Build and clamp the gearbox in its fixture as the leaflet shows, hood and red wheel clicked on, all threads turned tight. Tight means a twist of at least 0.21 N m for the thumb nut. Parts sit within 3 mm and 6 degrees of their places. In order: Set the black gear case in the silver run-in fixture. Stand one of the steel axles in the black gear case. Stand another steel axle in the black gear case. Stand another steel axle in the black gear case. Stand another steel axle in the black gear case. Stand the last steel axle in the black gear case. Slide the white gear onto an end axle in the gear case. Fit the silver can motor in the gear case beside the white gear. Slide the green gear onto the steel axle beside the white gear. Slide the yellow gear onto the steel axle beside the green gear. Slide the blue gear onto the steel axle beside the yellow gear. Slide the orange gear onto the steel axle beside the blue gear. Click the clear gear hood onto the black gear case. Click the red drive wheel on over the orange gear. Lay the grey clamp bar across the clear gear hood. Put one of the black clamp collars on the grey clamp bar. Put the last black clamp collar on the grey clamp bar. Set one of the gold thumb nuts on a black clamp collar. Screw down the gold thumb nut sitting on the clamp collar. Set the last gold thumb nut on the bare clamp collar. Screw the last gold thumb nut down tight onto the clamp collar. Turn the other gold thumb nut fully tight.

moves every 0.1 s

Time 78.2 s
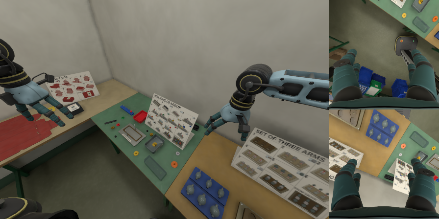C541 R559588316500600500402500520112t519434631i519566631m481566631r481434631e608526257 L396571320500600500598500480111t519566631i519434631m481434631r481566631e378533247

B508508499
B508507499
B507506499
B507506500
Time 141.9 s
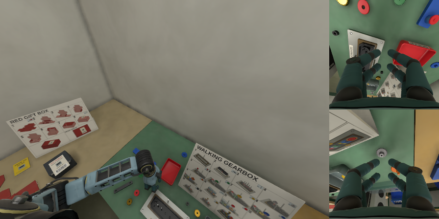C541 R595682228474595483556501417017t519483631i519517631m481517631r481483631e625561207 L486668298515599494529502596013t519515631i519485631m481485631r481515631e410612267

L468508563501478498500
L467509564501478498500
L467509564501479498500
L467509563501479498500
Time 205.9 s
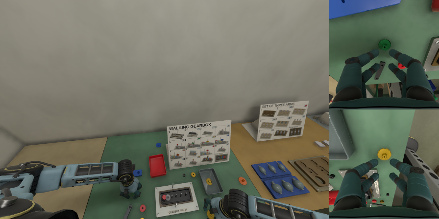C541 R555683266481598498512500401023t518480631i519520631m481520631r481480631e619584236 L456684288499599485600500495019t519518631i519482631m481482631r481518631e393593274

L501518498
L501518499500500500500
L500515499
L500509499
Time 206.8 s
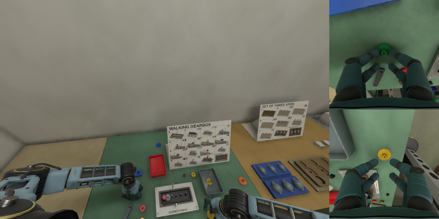C541 R555683266481598498512500401023t518480631i519520631m481520631r481480631e619584236 L456691288499599485600500495019t519517631i519482631m481483631r481518631e396596274

L500500499
Li500505500m500505500r500495500
Lt500493499i500506499m500505500r500495500
L499501499t500498500i500501500m500505500r500495500
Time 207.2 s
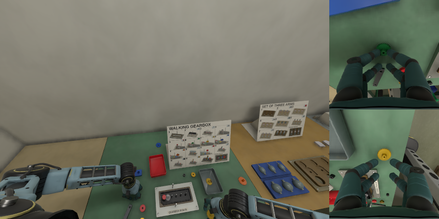C541 R555683266481598498512500401023t518480631i519520631m481520631r481480631e619584237 L456691288499599485600500495012t519513632i519485632m481488631r481512631e395596274

Lm500505500r500495500
Lt500499499m500505500r500495500
Lm500505500r500495500
Lt500495498i500507498m500504498r500496498
Lt500491497i500511496m500508496r500492496
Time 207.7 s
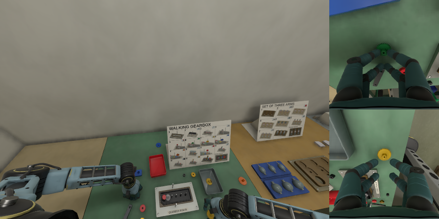C541 R555683266481598498512500401023t518480631i519520631m481520631r481480631e619584236 L456691288499599485600500495012t518513631i519485631m481494631r481506631e395596274

Lt500488495i500515494m500511493r500489493
Lt500489496
Lm500510495
Lr500490495
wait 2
L499494499
L502487499499498500500
L513476498500490500500
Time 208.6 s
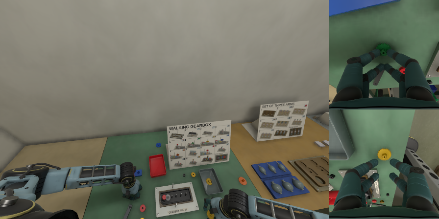C541 R555683266481598498512500401023t518480631i519520631m481520631r481480631e619583236 L456689287499599484600500495012t518513631i519485632m481494630r481506630e395596274

L526470497500480500500
L540472496500469500500
L550478495500461500500
L555484495500457500500
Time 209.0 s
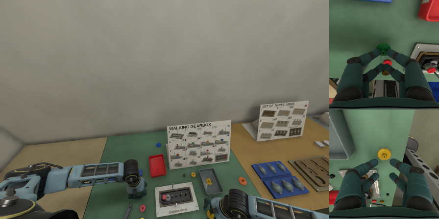C541 R555683266481598498512500401023t518480631i519520631m481520631r481480631e619584236 L467681287504599485597500524011t518513631i519484632m481494630r481506630e397598275

L557487495500455500500
L557488496500455500500
L556488496500455500500
L556489497500455500500
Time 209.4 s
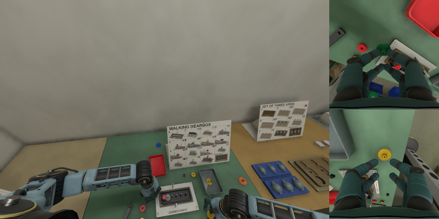C541 R555683266481598498512500401023t518480631i519520631m481520631r481480631e619583236 L486677285510599488573500568011t518512631i519485632m481494630r481506630e408607274

L555489498500454500500
L554489498500454500500
L553489499501455500500
L550490498501457500500e545518491
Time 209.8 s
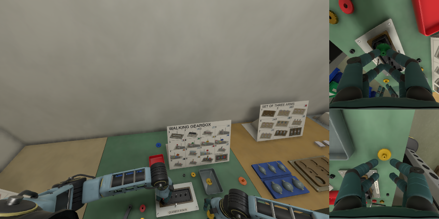C541 R555683266481598498512500401023t518480631i519520631m481520631r481480631e619584236 L504673285514599495531501595011t518512631i519485632m481494630r481506630e422616271

L545493499501461500500e540510501
L535497499500469499500e531504506
L524502499500478499500e521501507
Re500498504 L512503499
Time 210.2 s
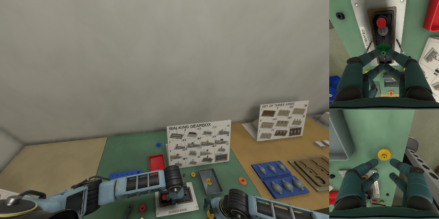C541 R555683266481598498512500401023t518480631i519520631m481520631r481480631e618584236 L516672285515599500496501600011t518512631i519484632m481494630r481506630e433618271

hold
hold
hold
hold
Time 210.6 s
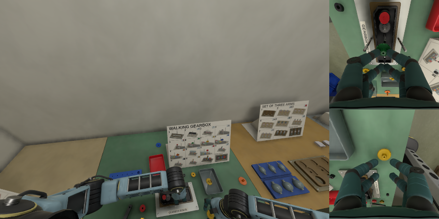C541 R555683266481598498512500401023t518480631i519520631m481520631r481480631e619583237 L518673285515599501489501599011t518512631i519484632m481494630r481506630e434618272

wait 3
L498500499
L496501499501499499500e496497504
L495502500e493496506
L493502500e491494508
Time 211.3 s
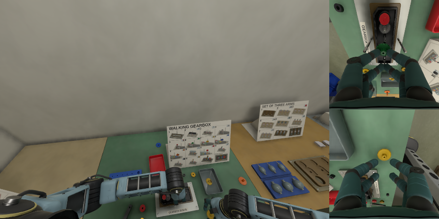C541 R555683266481598498512500401023t518480631i519520631m481520631r481480631e619583237 L517673285516599502488500599011t518512631i519484632m481494630r481506630e433618273

L493502500500500498500e491495507
L492502500
L492502500500500498500
L492502499
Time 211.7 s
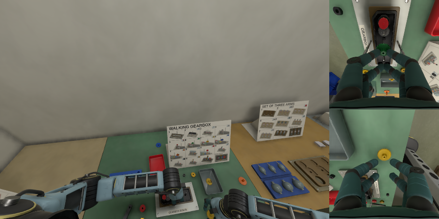C541 R555683266481598498512500401023t518480631i519520631m481520631r481480631e619583237 L515674285517598502488500599011t518512631i519484632m481494630r481506630e430616274

L493502499
L494503499500500499500
L496504500
L498504500
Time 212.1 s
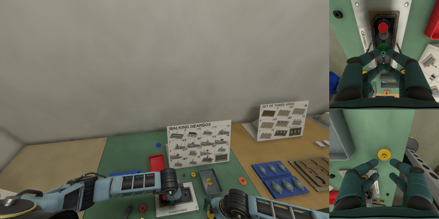C541 R555683266481598498512500401023t518480631i519520631m481520631r481480631e619583237 L514675285518598502488500599011t518512631i519484632m481494630r481506630e428616274

L499504500
L500503499
L500504499
L500505499
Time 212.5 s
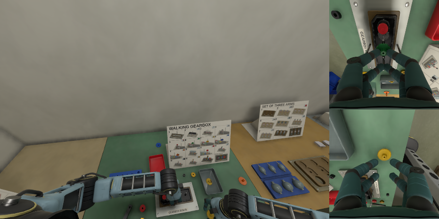C541 R555683266481598498512500401023t518480631i519520631m481520631r481480631e619583237 L514676285518598502488500599011t518512631i519484632m481494630r481506630e428616273

L499506499
L499506500
L499506500
L499507499
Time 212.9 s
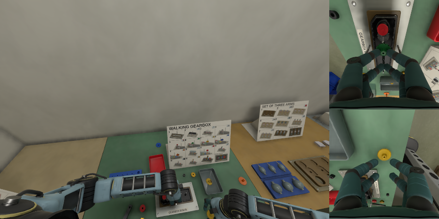C541 R555683266481598498512500401023t518480631i519520631m481520631r481480631e619583237 L514678285518598502488500599011t518512631i519484632m481494630r481506630e428617273

L499507499
L499507499
L499507499
L499507499
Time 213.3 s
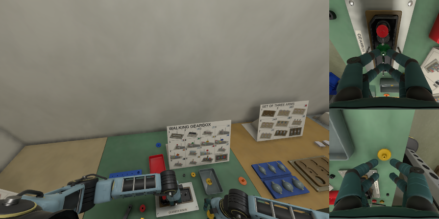C541 R555683266481598498512500401023t518480631i519520631m481520631r481480631e619583237 L513680285518598502488500599011t518512631i519484632m481494630r481506630e428617273

L499507499
L499507499
L500506499
L500506499
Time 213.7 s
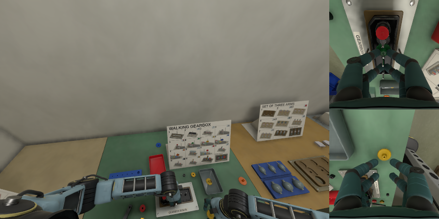C541 R555683266481598498512500401023t518480631i519520631m481520631r481480631e619583237 L513683285518598502488500599011t518512631i519484632m481494630r481506630e429617272

L499505499
hold
hold
L499500499
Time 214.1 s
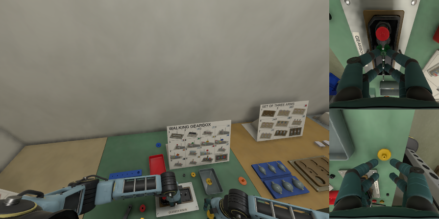C541 R555683266481598498512500401023t518480631i519520631m481520631r481480631e619583237 L514684285518598502488500599011t518512631i519485632m481494630r481506630e429617272

hold
hold
hold
hold
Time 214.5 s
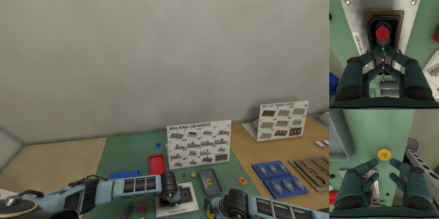C541 R555683266481598498512500401023t518480631i519520631m481520631r481480631e619583237 L514684285518598502488500599011t518512631i519485632m481494630r481506630e429617272

hold
R498503499 Lt500491496i500514494m500508496r500492496
R497508499 L499499500t500496498i500508497m500501499r500499499
R496514498 Lt500502499i500501499m500492501r500508501
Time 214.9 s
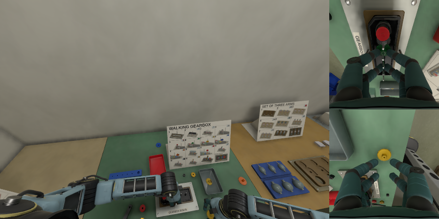C541 R555683266481598498512500401023t518480631i519520631m481520631r481480631e618584238 L513684285518598502488500599011t518512631i519484632m481494630r481506630e429617272

R495518498 L499498500t500504500i500499500m500489501r500510501
R496518498 L500493499t500504500i500498500m500491501
R498515499500500499500 L499485500
L498471500i500499500
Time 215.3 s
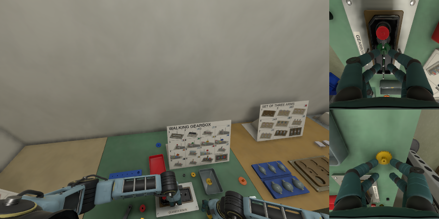C541 R554689266481598497512500401023t518480631i519520631m481520631r481480631e616587239 L514683285519598502488500599016t518516631i519484631m481485631r481515631e429617272

R499504499t500505500i500495500m500494500r500506500 L496458502t500505500i500495500m500494500r500506500
L490450508500499499500
Rt500505500i500495500m500494500r500506500 L483449516500498499500
Rt500505500i500494500m500494500r500506500 L474462528500496499500
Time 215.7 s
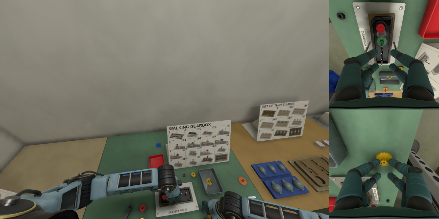C541 R554690266481598498512500401016t518484631i519516631m481515631r481485631e616588240 L511668288520598502487500599025t518521631i519479631m481479631r481521631e425615275

Rt500501500i500495500m500494500r500506500 L466479541500493499500
Ri500499500m500494500r500506500 L464495552500490498500
Rt500500499m500494499r500506499 L465504558501489497500
Rt500502499i500497499 L469509561501487497500
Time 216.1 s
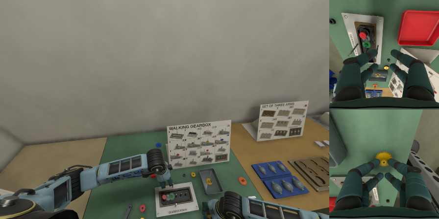C541 R554690266482598497512500401016t518484631i519516632m481508631r481492631e616588239 L501663303521598504478501597026t518521631i519479631m481478631r481522631e416610278

Rt500505499i500492498m500495498r500505498 L471512563502486497500
Rt500509497i500487495m500491495r500508495 L474514564502486497500
Rt500511496i500484494m500489494r500511494 L475514564502485497500
L477515565502484497500
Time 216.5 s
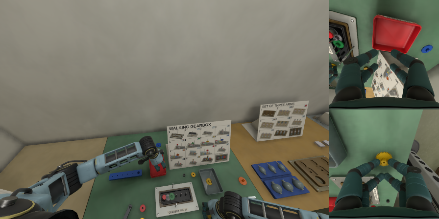C541 R554690266482598497512500401016t518484631i519516632m481506630r481494630e616588239 L493667321523597508465501594026t518521631i519479631m481478631r481522631e414607280

L479515565503482496500
L482516565504480496500
L486516565504476495500
L492516564505470495500
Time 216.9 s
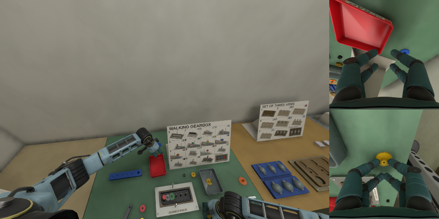C541 R554690266482598497512500401015t518484631i519516632m481506630r481494630e616588239 L487673345525595516444501583026t518521631i519479631m481478631r481522631e419607284

L500515561506465495500
L507514555508463495500
L512514545508464496500
L512514532507471497500
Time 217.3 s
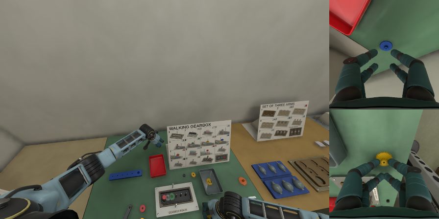C541 R554690266482598497512500401015t518484631i519516632m481506630r481494630e616587239 L487678363523593529420501559026t518521631i519479631m481478631r481522631e431608288

L509513521506480498500e528498507
L505509510504488499500e516497505
L502505504
hold
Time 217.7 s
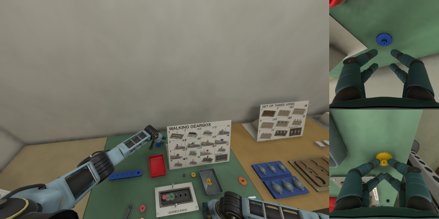C541 R554690266482598497512500401015t518484631i519516632m481506630r481494630e616588239 L489682370517591538408501539026t518521631i519479631m481478631r481522631e438607289

hold
hold
R499495499
R498488500 L500499499
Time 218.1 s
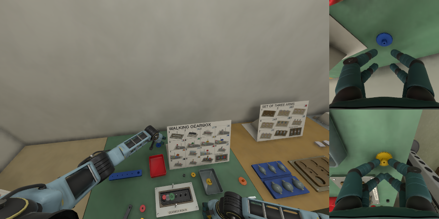C541 R554690266482598497512500401015t518484631i519516632m481506630r481494630e616588239 L489682370517591539408500539026t518521631i519479631m481478631r481522631e438607289

R494475502
R488465504
R476461508t500509497i500485494m500491496r500509496
R464463512t500510496i500484493m500490495r500510495e493500521
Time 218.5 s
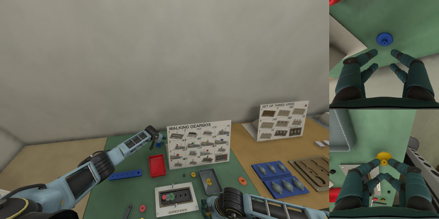C541 R549679268481598498512500401015t518484631i519516632m481506630r481494630e617585239 L490682370517591539408500539026t518521631i519479631m481478631r481522631e438607290

R452469516
R445476519
R441481521t500508497i500488495m500494497r500506497
R439484521t500505499i500491497m500497499r500503499
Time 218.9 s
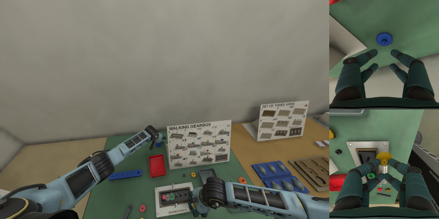C541 R532671274482598497512500401015t518485631i519516632m481506630r481494630e611588250 L490682370517591539408500539026t518521631i519479631m481478631r481522631e438607289

R439486520
R440488520e455514538
R444495519
R451503517t500506498i500490497m500495498r500505498
